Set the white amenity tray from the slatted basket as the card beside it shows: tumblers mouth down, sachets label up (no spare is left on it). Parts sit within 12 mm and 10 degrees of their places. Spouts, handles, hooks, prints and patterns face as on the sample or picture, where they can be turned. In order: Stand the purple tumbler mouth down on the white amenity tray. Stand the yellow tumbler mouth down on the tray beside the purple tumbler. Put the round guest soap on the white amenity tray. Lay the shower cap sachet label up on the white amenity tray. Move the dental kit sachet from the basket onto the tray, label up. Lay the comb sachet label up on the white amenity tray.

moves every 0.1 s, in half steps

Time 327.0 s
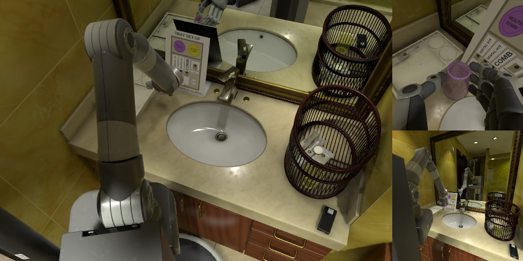C555 R450756500480570569595495532052t500462675i530534678m500537678r470537678e444623403

R425510574521500509500
R425510574519500509500
R425510574519500509500
R425510574519500509500e462556529
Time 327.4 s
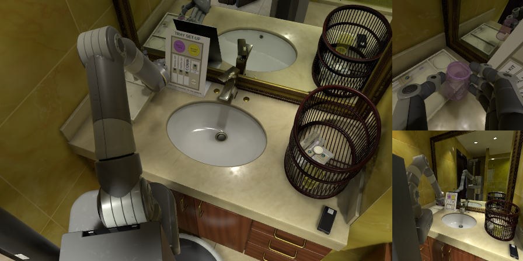C555 R434757517476558577595498532052t500462675i530534678m500537678r470537678e435634409

R425510574519500509500e464560529
R425510574521500509500e462564527
R423512572521500509500
R425516570519500509500
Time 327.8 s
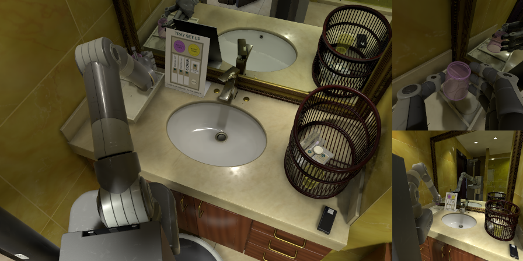C555 R417758534472545585595499532052t500462675i530534678m500537678r470537678e427647415

R438532559515500507500
R453548543512500505500
R474552524
R489546509
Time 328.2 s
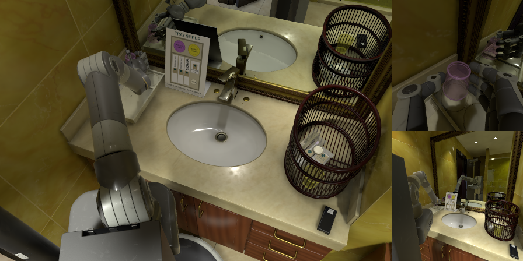C555 R409767542471538588595500532052t500462675i530534678m500537678r470537678e422663419

R498526500502500502500
R500510498
hold
hold
hold
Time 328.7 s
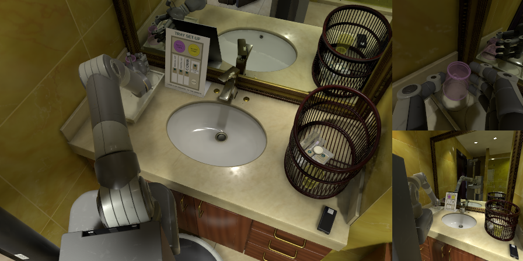C555 R409769542470537588595501532052t500462675i530534678m500537678r470537678e422666420

R499512490
R497524482
R497530484
R499526492
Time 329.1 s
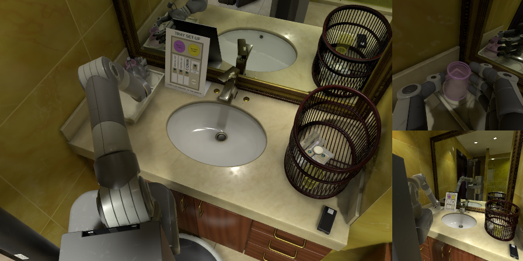C555 R408774539470537588595501532052t500462675i530534678m500537678r470537678e421669420

R502516496
hold
hold
hold
R500502500t500503500m500498500r500497500
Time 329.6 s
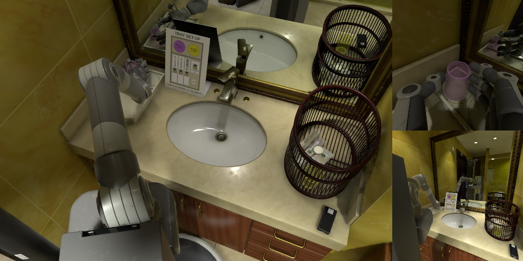C555 R408775539470537588595500532052t500462675i530534678m500537678r470537678e420670420

Rt500501500i500501500m500500501r500500501
Rt500499500i500502500m500502500r500502500
Rt500497500i500503500m500503500r500503500
R500498502t500496500i500504500m500504499r500504499
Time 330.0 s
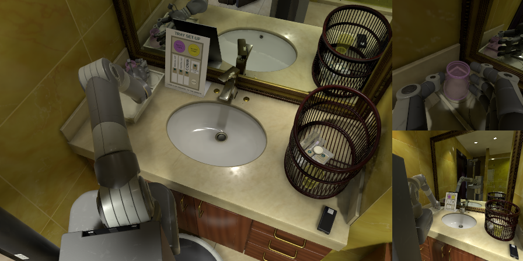C555 R408776539470538588595500532057t500459676i530536678m500539678r470540679e420670420

R500494502t500492500i500510500m500507500r500507500
R502480498r500505500
R503466492t500495500r500503500
R506452477t500498500
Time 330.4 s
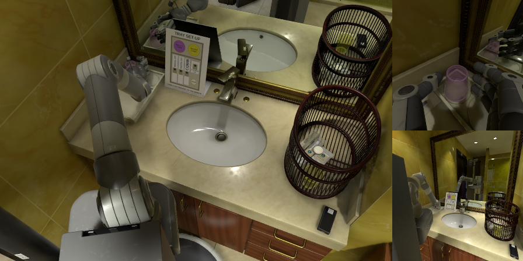C555 R409770538470537588595501532069t500453676i530544678m500545678r470545678e420666419

R511448463
R517454453
R516462449
R513474459e503456484
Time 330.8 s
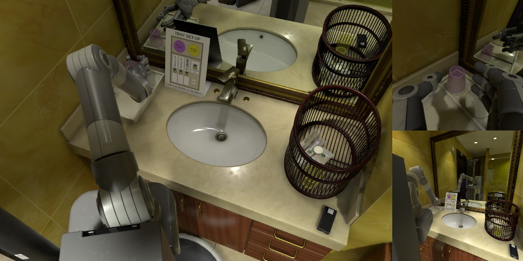C555 R412761527471537588595500532069t500453676i530545678m500545678r470545678e419653415

R508482473e505472490
R505492488e504486496
R502498496
hold
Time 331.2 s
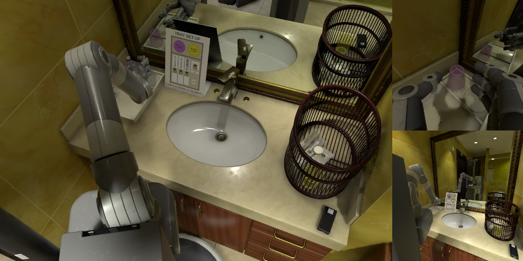C555 R413759525470537588595500532069t500453676i530545678m500545678r470545678e420649414

hold
R517490483498502500500t500496500i500505501m500504500r500504500
R535482463496502502500t500493500i500508501m500507500r500507500
R554472444494504502500t500493500i500507500
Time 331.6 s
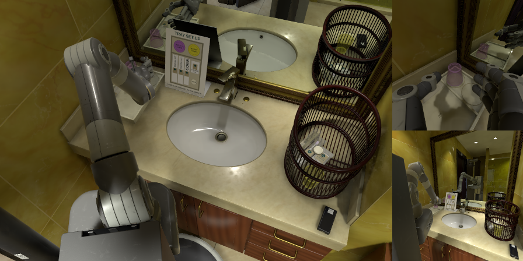C555 R418757519471539588595502530078t500449676i530550679m500550678r470550678e421646413

R565468433492504505500
R569466427490504505500
R573466425490504505500
R575464424490504505500
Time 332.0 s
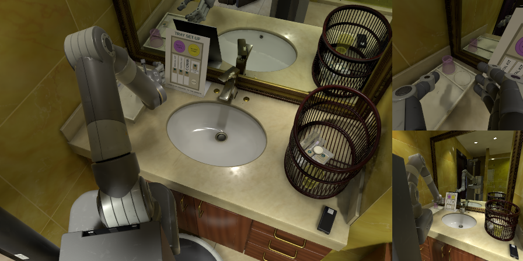C555 R434749503473544586596507526083t500446676i530553678m500552678r470552678e428632407

R575464424492506507500
R575466424492506505500e550444464
R575466424490506505500
R579466426490506503500
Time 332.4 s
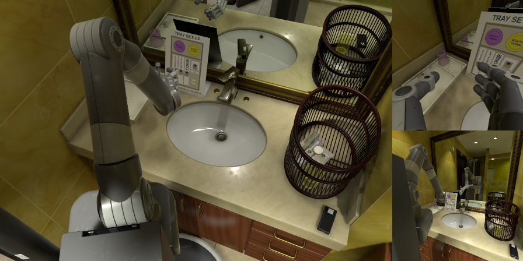C555 R450742486476548584597512521083t500446676i530553678m500552678r470552678e438620399

R579468428490506501500
R579472430490506501500
R583472430492508501500
R585472432492510499500
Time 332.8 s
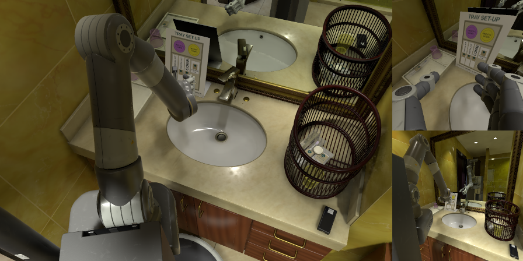C555 R468735471481553582598513514083t500446676i530553678m500552678r470552678e447610389

R585474434492512497500
R586476436492512495500
R588476438491512493500
R590478439491514491500
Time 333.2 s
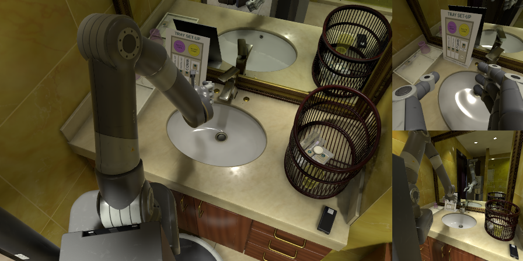C555 R487730457491559580599509504083t500446676i530553678m500552678r470552678e453603379

R590480439491516491500
R590480441491516491500
R590482441491514491500
R590484443489514491500
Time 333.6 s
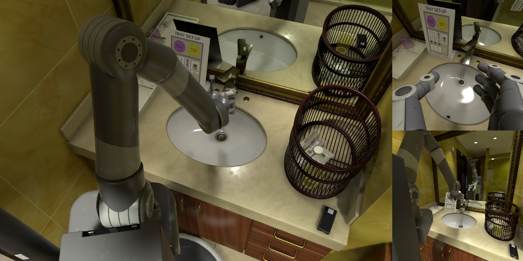C555 R507726443504564577600502493083t500446676i530553678m500552678r470552678e457598369

R592482445489516493500
R594484447488514495500
R597486449484514495500
R599488453482514497500
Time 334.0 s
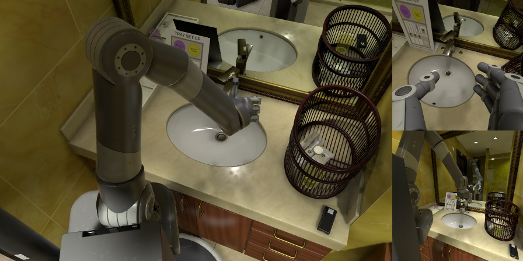C555 R529723432515571569598497482083t500446676i530553678m500552678r470552678e461596364

R597488455480512499500
R599490455478512502500
R601492459476512504500
R603492461474512508500
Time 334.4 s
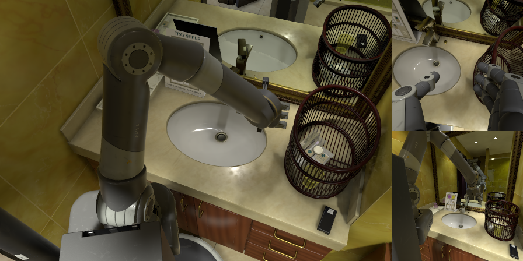C555 R551721421518582555597496474083t500446676i530553678m500552678r470552678e465598367

R604494463471510510500
R606498464469510510500
R606500466469510512500
R606500468469510514500
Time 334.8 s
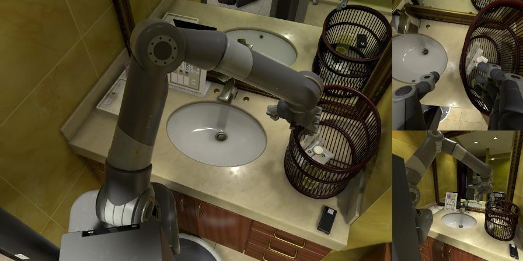C555 R574720413512594533595499467083t500446676i530553678m500552678r470552678e476609381

R606500468469510512500
R600500469469510512500
R594500471471508512500e586588532
R584514472471506512500
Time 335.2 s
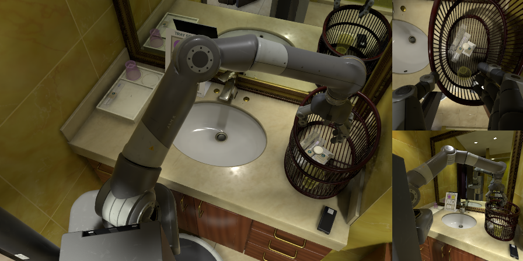C555 R595721406503599510592501461083t500446676i530553678m500552678r470552678e494627391

R572534473469506512500
R544560475469504512500
R515586479471502512500
R493598480471500512500
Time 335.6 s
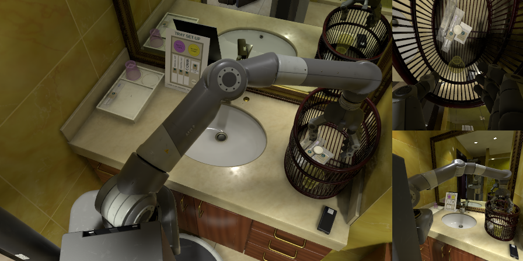C555 R603736399493599486591501458083t500446676i530553678m500552678r470552678e511648393

R485602481471500512500
R485596481469500512500
R485590481469500514500
R485572485473500512500
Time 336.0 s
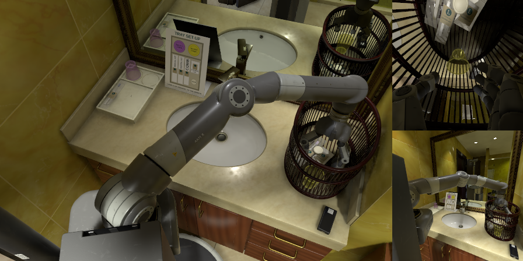C555 R599757395483591463591500458083t500446676i530553678m500552678r470552678e517669395

R489550489480498507500
R494526494490498505500
hold
hold
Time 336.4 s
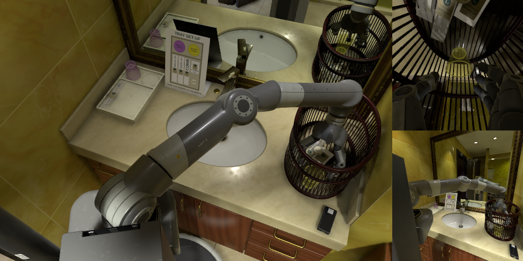C555 R598762393480588457591500458083t500446676i530553678m500552678r470552678e520678394

hold
R502518498
R506538496
R504548496
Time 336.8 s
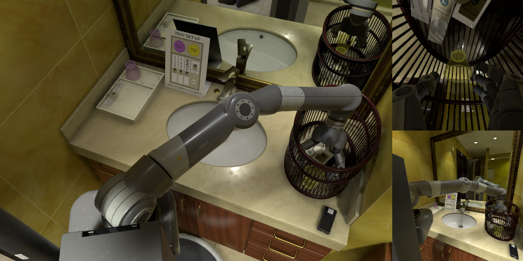C555 R599767393480588457591500458083t500446676i530553678m500552678r470552678e521681393

R502546500
R500544500
R500538500
R500520500
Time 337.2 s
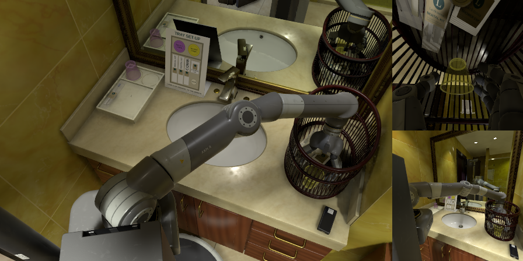C555 R599776392480588457591500458083t500446676i530553678m500552678r470552678e523687391

R500506500
hold
Rt500504500i500496500m500496500r500496500
Rt500512500i500488500m500488500r500488500
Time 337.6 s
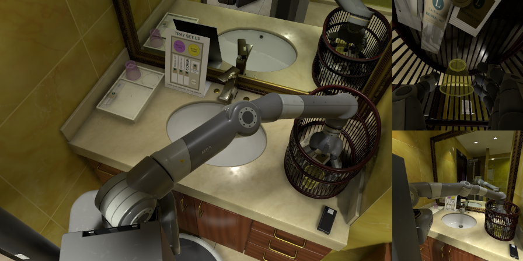C555 R599776392480588457591500458080t500447676i530551678m500550678r470550678e523687391

Rt500512500i500488500
Rt500512500i500488500m500488500r500488500
Rt500502500i500499500m500499500r500499500
Rt500504499i500499499m500498499r500498499
Rt500507499i500498500m500497499r500497499
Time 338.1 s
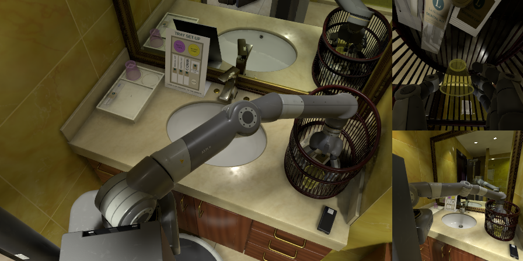C555 R599776393480588457591500458061t500456676i530541678m500541678r470541678e523687391

Rm500496499r500495499
Rt500508499i500496500m500495499r500494499
Rm500494500
hold
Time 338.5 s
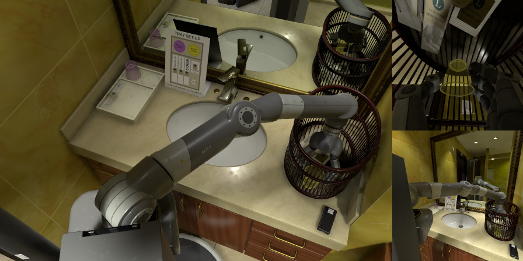C555 R599776393480588457591500458059t500458676i530537678m500540678r470541678e523687391

hold
R500474504506500498500i500499500m500494499e487472515
R504446506514500493500e476438528
R507416510521500490500
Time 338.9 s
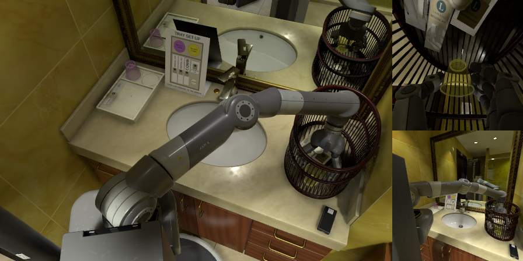C555 R599771393482591462591500459058t500458676i530536678m500540678r470540678e520681394

R507398510525500488500
R507390512523500488500
R507388512521502490500
R507388512519500491500
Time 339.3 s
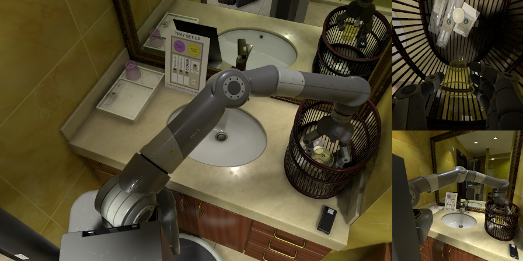C555 R601748396490597479591500458058t500458676i530536678m500540678r470540678e513657395

R507388508518500493500
R505388508514500495500e481438481
R505388508512500493500e481444483
R497392512513500491500
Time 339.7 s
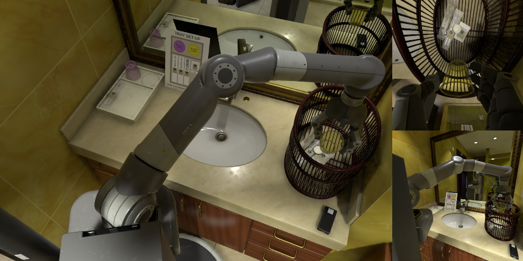C555 R603723399496599491591499458058t500458676i530536678m500540678r470540678e508642391

R483398517511500487500
R460426525507502481500
R438456536504502476500e387424516
R423486542500502470500e370424511
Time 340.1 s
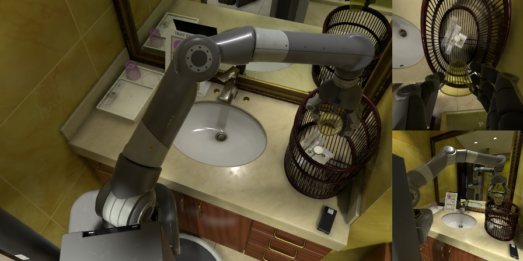C555 R597708403508600497590492457058t500458676i530536678m500540678r470540678e491625392

R415506540496502468500e370430499
R415520538494502470500e383442488
R420524538494502472500e399460489
R426524537494502474500
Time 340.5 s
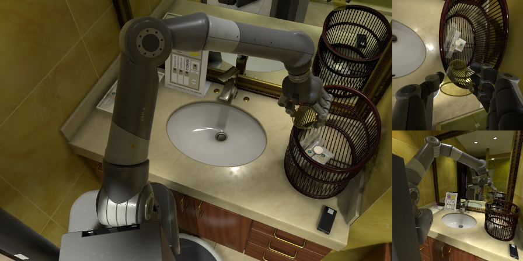C555 R578710412533594495584468457058t500458676i530536678m500540678r470540678e465613390

R424524537496500474500
R422524538496500474500
R420524534496502476500e397520519
R416528536498502476500e395524516
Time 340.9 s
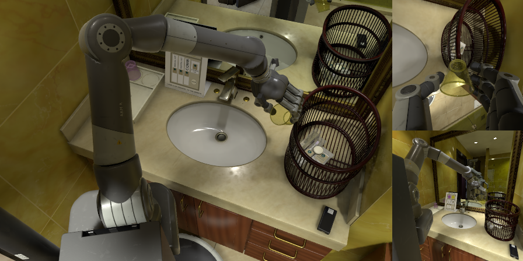C555 R561715420550586492576452457058t500458676i530536678m500540678r470540678e442614394

R410530536498502476500e385538518
R402530537500502478500e377552515
R398530535505500480500e374560505
R398530533507500483500
